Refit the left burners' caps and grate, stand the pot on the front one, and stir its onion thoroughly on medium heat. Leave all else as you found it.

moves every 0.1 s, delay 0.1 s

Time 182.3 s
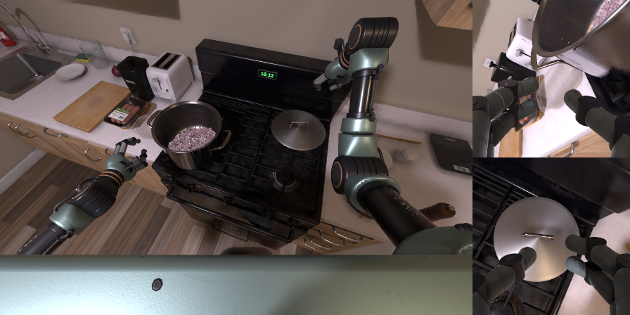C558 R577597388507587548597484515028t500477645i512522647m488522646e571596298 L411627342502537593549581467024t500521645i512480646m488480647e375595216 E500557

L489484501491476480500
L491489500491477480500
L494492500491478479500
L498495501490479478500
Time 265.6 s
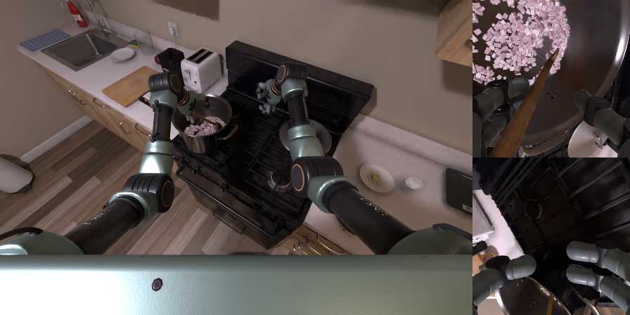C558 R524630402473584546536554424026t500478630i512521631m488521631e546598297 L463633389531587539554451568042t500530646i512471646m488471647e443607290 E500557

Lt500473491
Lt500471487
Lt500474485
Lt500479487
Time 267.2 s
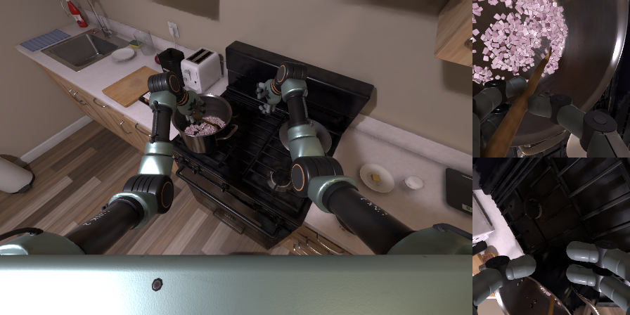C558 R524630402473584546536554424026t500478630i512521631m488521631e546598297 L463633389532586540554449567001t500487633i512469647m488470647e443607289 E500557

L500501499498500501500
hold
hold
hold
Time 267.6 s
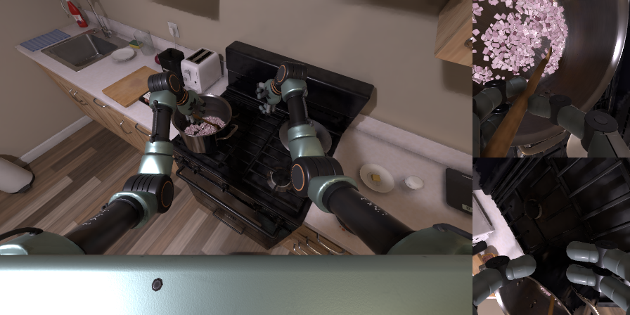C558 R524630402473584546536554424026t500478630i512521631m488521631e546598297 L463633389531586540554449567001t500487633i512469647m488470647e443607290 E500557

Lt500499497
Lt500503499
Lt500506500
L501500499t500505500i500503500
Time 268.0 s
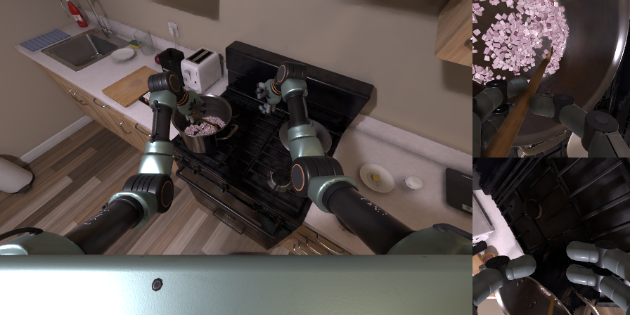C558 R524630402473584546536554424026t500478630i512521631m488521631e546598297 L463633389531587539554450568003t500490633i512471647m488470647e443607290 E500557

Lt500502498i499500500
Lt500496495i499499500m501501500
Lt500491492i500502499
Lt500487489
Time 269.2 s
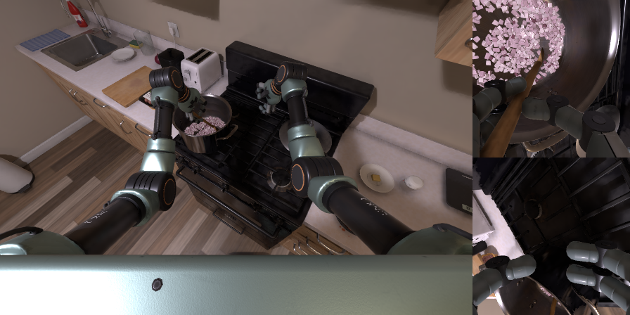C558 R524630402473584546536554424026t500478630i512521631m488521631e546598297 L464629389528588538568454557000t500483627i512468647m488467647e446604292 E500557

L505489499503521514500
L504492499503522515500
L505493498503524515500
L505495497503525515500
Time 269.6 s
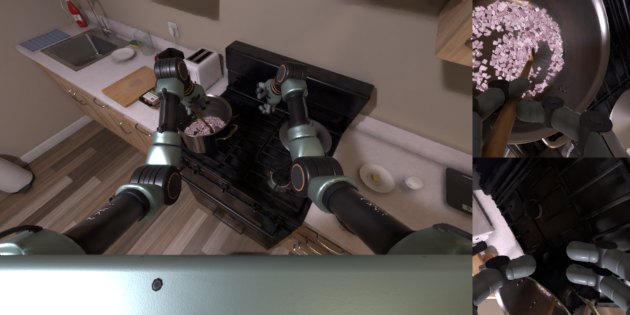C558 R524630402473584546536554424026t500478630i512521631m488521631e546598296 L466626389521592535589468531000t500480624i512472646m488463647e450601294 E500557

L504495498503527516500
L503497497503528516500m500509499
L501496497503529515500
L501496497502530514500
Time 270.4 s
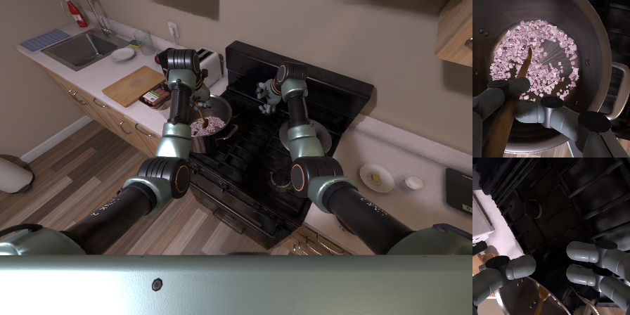C558 R524630402473584546536554424026t500478630i512521631m488521631e546598296 L467624388508595529587508451000t500479622i512472646m488462647e455597296 E500557

L498497500499532512500
L497497500499532511500
L496497500498531510500
L496496501498529509500
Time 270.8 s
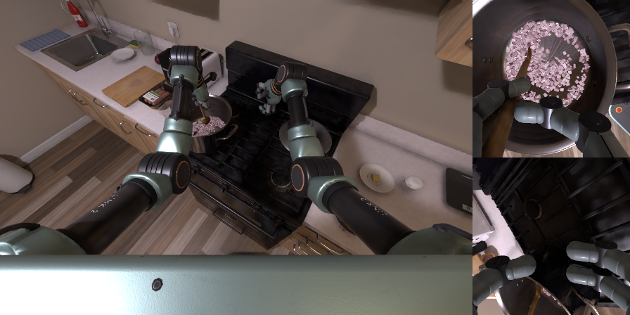C558 R524630402473584546536554424026t500478630i512521631m488521631e545598296 L466624388504597526559518421000t500479622i512472646m488462647e455594298 E500557

L496497502498528509500
L497497503498527508500
L497497503497526507500
L498497504497524506500
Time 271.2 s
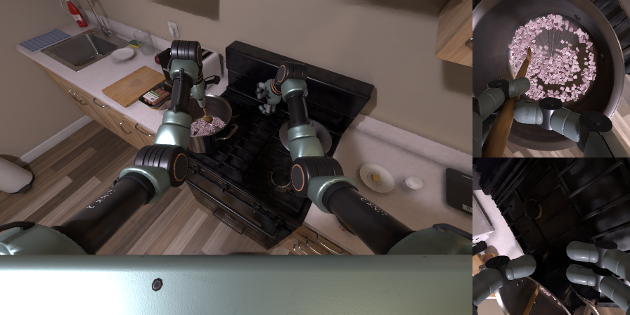C558 R524630402473584546536554424026t500478630i512521631m488521631e546598296 L465623389502598521521520404000t500478622i512472646m488462647e454590301 E500557

L498497504497522505500
L499497503497519504500
L499497503498517504500
L500498501499511502500
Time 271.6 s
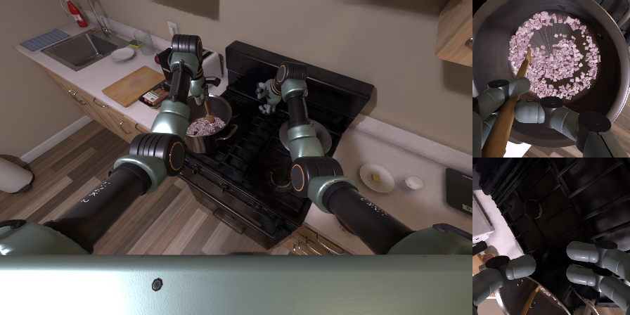C558 R524630402473584546536554424026t500478630i512521631m488521631e546598296 L464622392500599516485515402000t500479622i512472646m488462647e453583305 E500557

hold
L500498498500500500500
hold
hold
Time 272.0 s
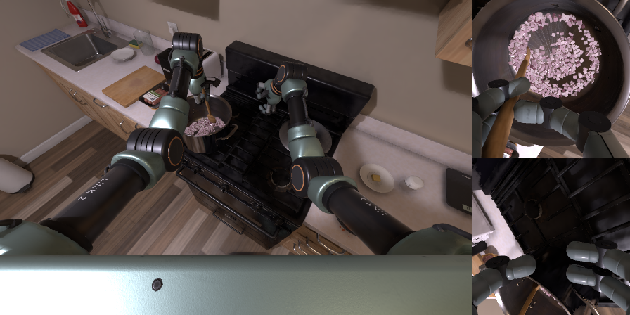C558 R524630402473584546536554424026t500478630i512521631m488521631e545598296 L464622392500599515478514403000t500478622i512472646m488462647e453582306 E500557

L494501500500496499500
L487503502500491497500
L482505505500487495500
L480506506500485495500
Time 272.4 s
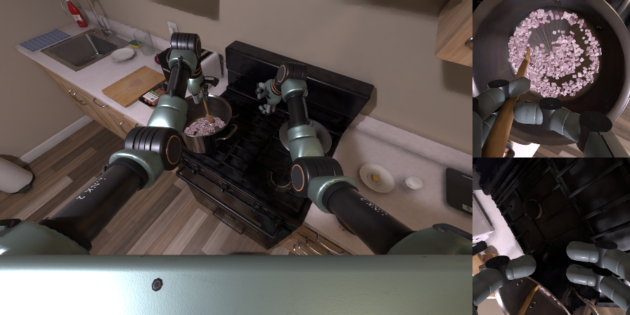C558 R524630402473584546536554424026t500478630i512521631m488521631e545598296 L462623393500599515484514402000t500478622i512472646m488462647e451581306 E500557

L480507504499484495500
L481507502499483495500
L483505499499481497500
L486503496499479499500
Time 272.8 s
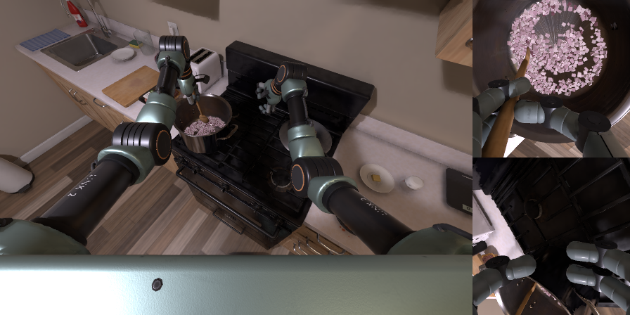C558 R524630402473584546536554424026t500478630i512521631m488521631e546598296 L453627396505599514511513401000t500479622i512472646m488462647e444579308 E500557

L492500494499479502500
L497499492498479504500
L503498489498478505500
L506498488497478506500
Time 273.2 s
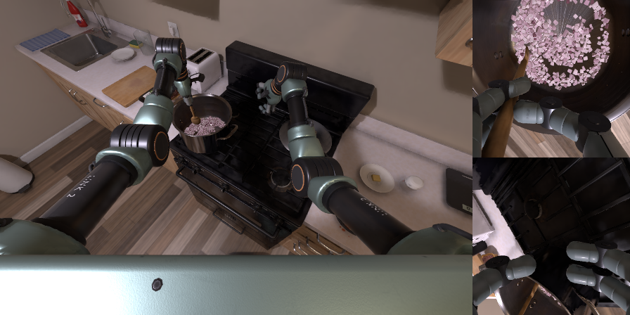C558 R524630402473584546536554424026t500478630i512521631m488521631e546598296 L450627394499599512536512407000t500478622i512472646m488462647e445580308 E500557

L510499486497479507500
L513500485496480508500
L517501483496482507500
L518499483496483505500
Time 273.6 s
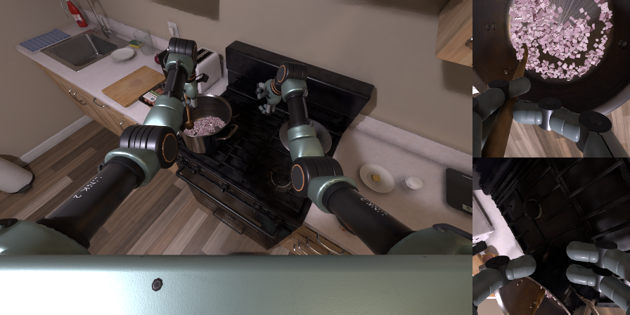C558 R524630402473584546536554424026t500478630i512521631m488521631e546598296 L453628390487599506561513422000t500478621i512472646m488462647e450580307 E500557

L519499482496485503500
L520499483496488502500
L520498483495493501500
L521497483494497499500
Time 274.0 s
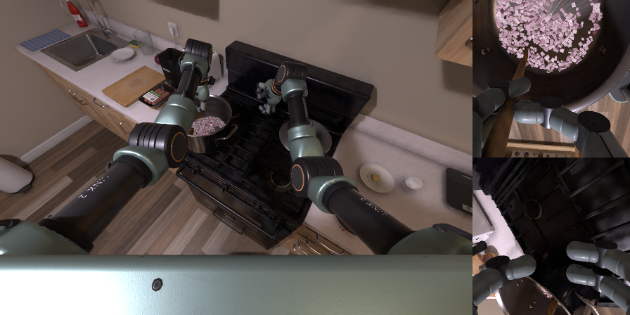C558 R524630402473584546536554424026t500478630i512521631m488521631e545598296 L460628383482598497575512436000t500478622i512472646m488463647e456579306 E500557

L522496485494499497500
L523495487495499496500
L523494490496500494500
L522494492497500493500
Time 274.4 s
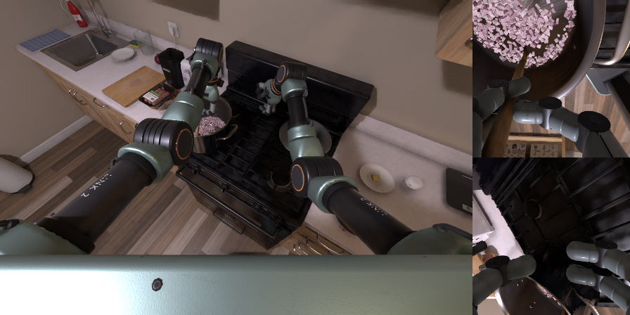C558 R524630402473584546536554424026t500478630i512521631m488521631e545598296 L470627378484598489578505437000t500478621i512472646m488463647e460575307 E500557

L520493497499500491500
L518494500501499490500
L513494505503499489500
L509495508504500488500
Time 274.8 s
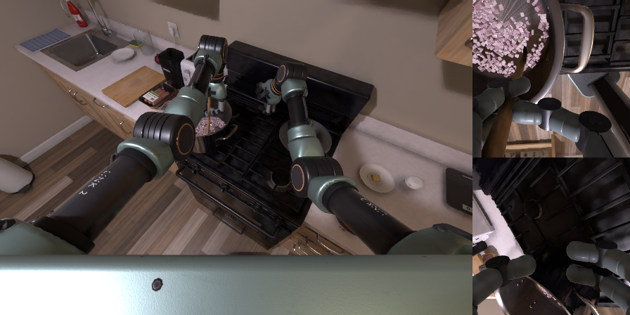C558 R524630402473584546536554424026t500478630i512521631m488521631e545598296 L479625377496599487578495438000t500477621i512472646m488464647e461572308 E500557

L504496511505500487500
L499498514507500488500
L494500516508500489500
L491501517509500490500
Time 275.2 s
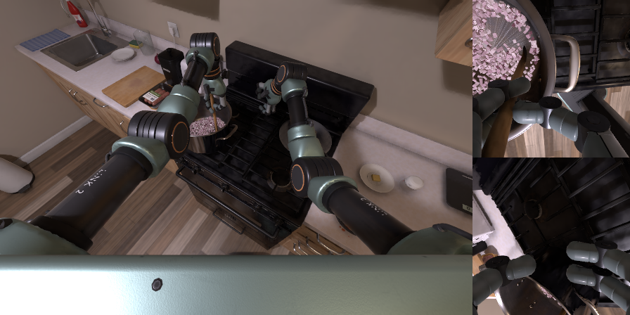C558 R524630402473584546536554424026t500478630i512521631m488521631e545598296 L482624383513599493576486437000t500478621i512472646m488464647e457573308 E500557

L486501519509499492500
L484502519509499494500
L481502518509499497500
L479503516508499499500
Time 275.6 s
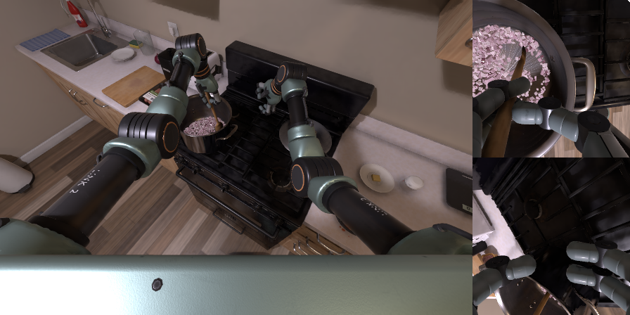C558 R524630402473584546536554424026t500478630i512521631m488521631e546598296 L477625393525597507575485436000t500477621i512472646m488464647e450574310 E500557

L477503514508499501500
L476502512507499502500
L476501509506499504500
L476500506505499506500
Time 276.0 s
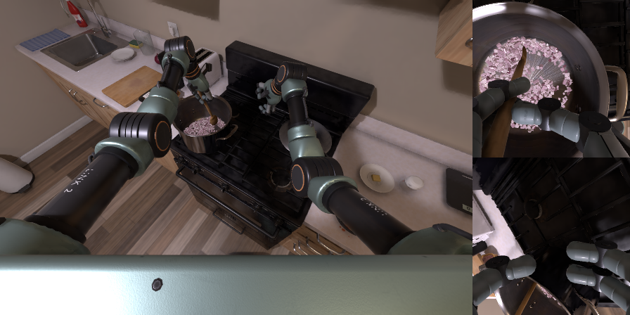C558 R524630402473584546536554424026t500478630i512521631m488521631e546598296 L469627399524596515576491435000t500477620i512472646m488464647e446574310 E500557

L477500501503499508500
L478500498502499510500
L481500494500499511500
L485500490498498512500
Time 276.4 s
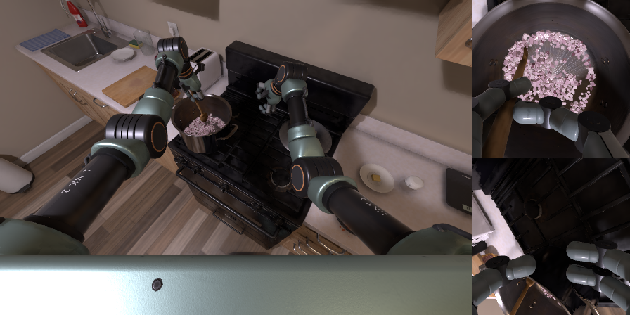C558 R524630402473584546536554424026t500478630i512521631m488521631e546598296 L458627401513597520577503436000t500478621i512473646m488465647e445576309 E500557

L490498486497498512500
L495499482495498512500
L500500479493498512500
L503500479493498511500
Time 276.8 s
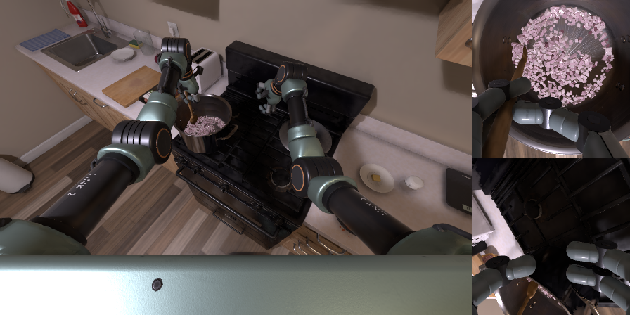C558 R524630402473584546536554424026t500478630i512521631m488521631e546598296 L454627397499599516577511437000t500478621i512473646m488465647e447579308 E500557

L503499485495499507500
L501499492
L500498497499500501500
hold
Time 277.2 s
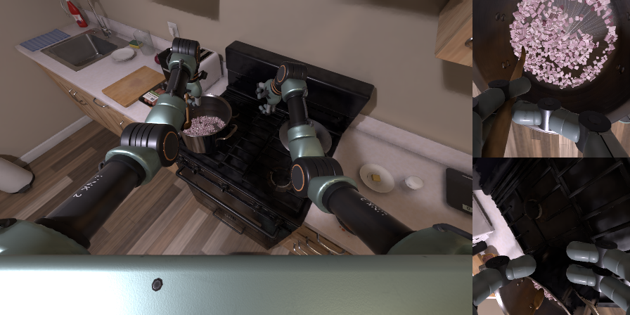C558 R524630402473584546536554424026t500478630i512521631m488521631e545598296 L454627392488599509577515438000t500477620i512472646m488465647e450579307 E500557

hold
hold
hold
L500499497
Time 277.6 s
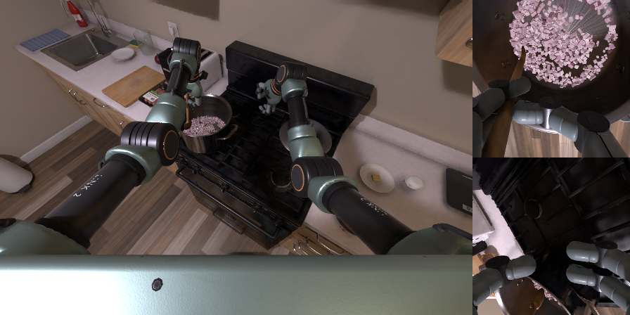C558 R524630402473584546536554424026t500478630i512521631m488521631e546598296 L454628392488599509577515438000t500478621i512472646m488465647e451579307 E500557

hold
hold
L500499497
hold
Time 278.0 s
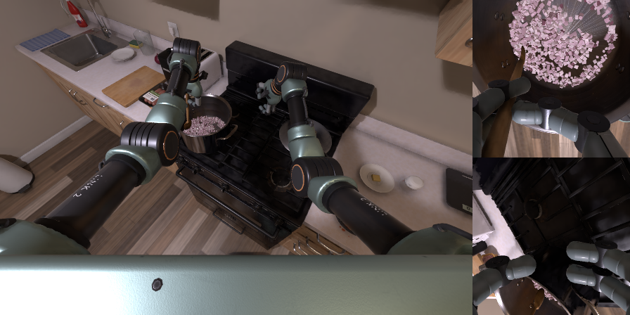C558 R524630402473584546536554424026t500478630i512521631m488521631e546598296 L454628392488599509577515438000t500477621i512472646m488465647e451579307 E500557

hold
hold
hold
hold
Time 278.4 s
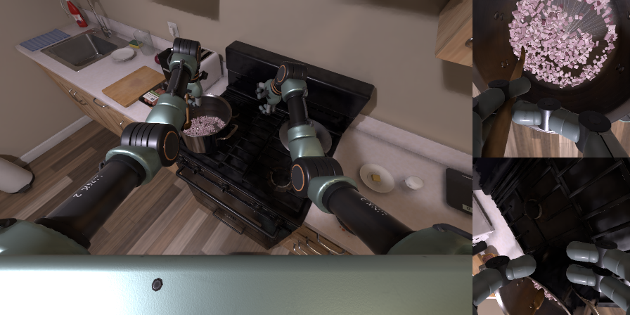C558 R524630402473584546536554424026t500478630i512521631m488521631e546598296 L454628392488599509577515438000t500477620i512472646m488465647e451579307 E500557

hold
hold
hold
hold
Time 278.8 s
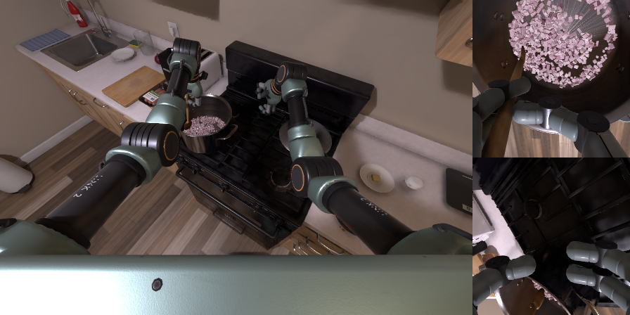C558 R524630402473584546536554424026t500478630i512521631m488521631e546598296 L454628392488599509577515438000t500478621i512472646m488465647e451579307 E500557

hold
hold
hold
hold
hold
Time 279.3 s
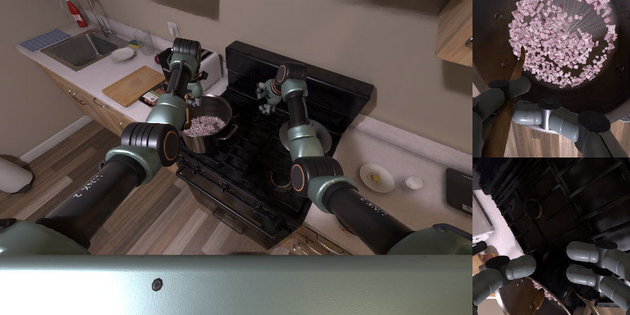C558 R524630402473584546536554424026t500478630i512521631m488521631e546598296 L454628392488599509577515438000t500477620i512472646m488465647e451579307 E500557

hold
hold
hold
hold
hold
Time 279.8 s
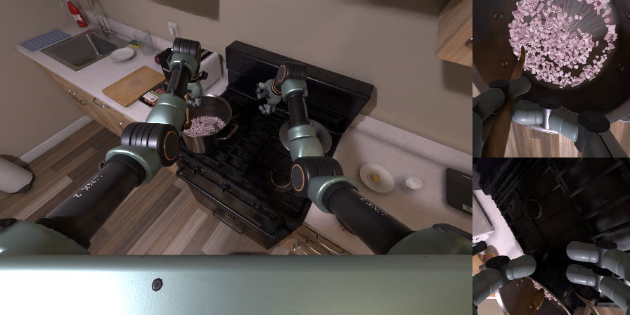C558 R524630402473584546536554424026t500478630i512521631m488521631e546598296 L454628392488599509577515438000t500478621i512472646m488465647e451579307 E500557

hold
hold
hold
hold
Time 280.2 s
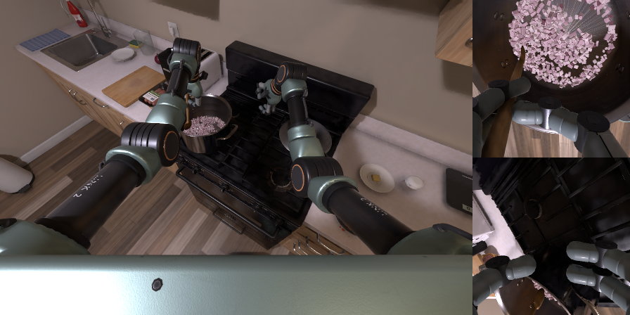C558 R524630402473584546536554424026t500478630i512521631m488521631e546598296 L454628392488599509577515438000t500477621i512472646m488465647e451579307 E500557

hold
hold
hold
hold
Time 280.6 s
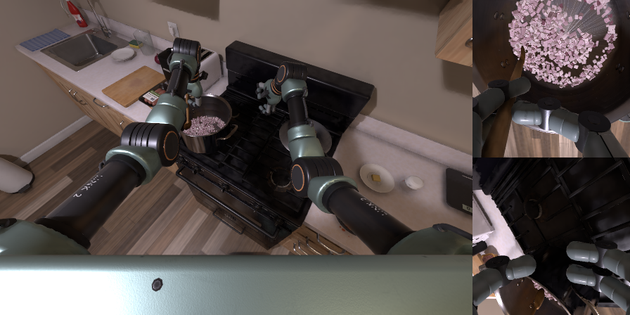C558 R524630402473584546536554424026t500478630i512521631m488521631e546598296 L454628392488599509577515438000t500477620i512472646m488465647e451579307 E500557

hold
hold
hold
hold
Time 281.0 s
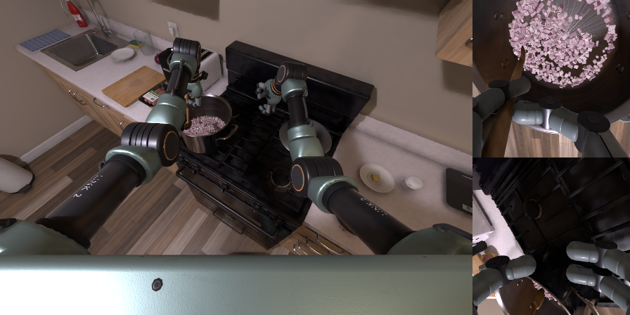C558 R524630402473584546536554424026t500478630i512521631m488521631e546598296 L454628392488599509577515438000t500478621i512472646m488465647e451579307 E500557

hold
hold
hold
hold
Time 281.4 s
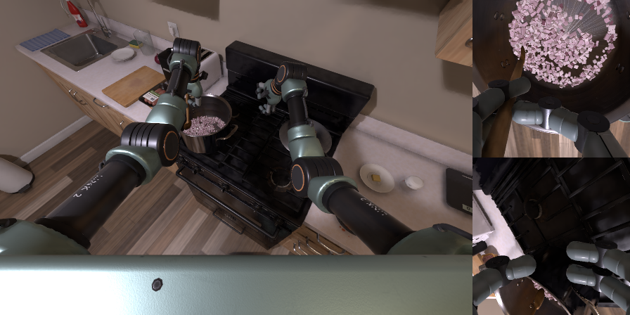C558 R524630402473584546536554424026t500478630i512521631m488521631e546598296 L454628392488599509577515438000t500477621i512472646m488465647e451579307 E500557

hold
hold
hold
hold
